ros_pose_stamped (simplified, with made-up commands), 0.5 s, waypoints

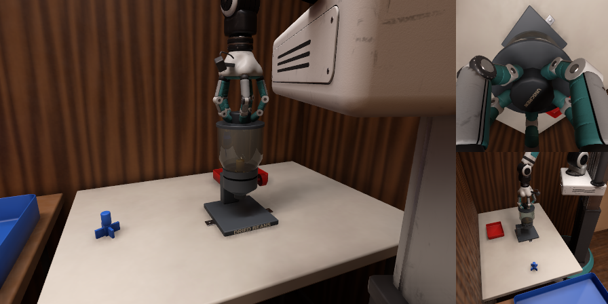R 407 256 275, 0 0 -100, 99 17 0, 45, tips 0 -31 145, 30 -9 146, 18 25 146, -18 24 146, -29 -10 146. Base. Camera -259 276 360, 97 2 -26, 1 -100 -1
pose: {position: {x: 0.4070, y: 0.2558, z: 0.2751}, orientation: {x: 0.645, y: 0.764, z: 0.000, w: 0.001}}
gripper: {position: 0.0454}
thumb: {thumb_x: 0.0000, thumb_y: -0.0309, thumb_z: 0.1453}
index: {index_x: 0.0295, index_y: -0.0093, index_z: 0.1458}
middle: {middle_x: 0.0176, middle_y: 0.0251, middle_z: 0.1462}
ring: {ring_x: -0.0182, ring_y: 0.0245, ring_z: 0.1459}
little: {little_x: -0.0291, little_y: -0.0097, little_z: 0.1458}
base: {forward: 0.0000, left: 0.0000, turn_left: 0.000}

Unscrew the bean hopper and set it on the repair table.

pose: {position: {x: 0.4074, y: 0.2556, z: 0.2811}, orientation: {x: 0.181, y: 0.983, z: -0.001, w: 0.001}}
gripper: {position: 0.0310}
thumb: {thumb_x: 0.0000, thumb_y: -0.0058, thumb_z: 0.1313}
index: {index_x: -0.0060, index_y: 0.0020, index_z: 0.1218}
middle: {middle_x: -0.0052, middle_y: -0.0070, middle_z: 0.1217}
ring: {ring_x: 0.0044, ring_y: -0.0058, ring_z: 0.1219}
little: {little_x: 0.0066, little_y: 0.0019, little_z: 0.1225}
base: {forward: -0.0005, left: -0.0003, turn_left: 0.000}
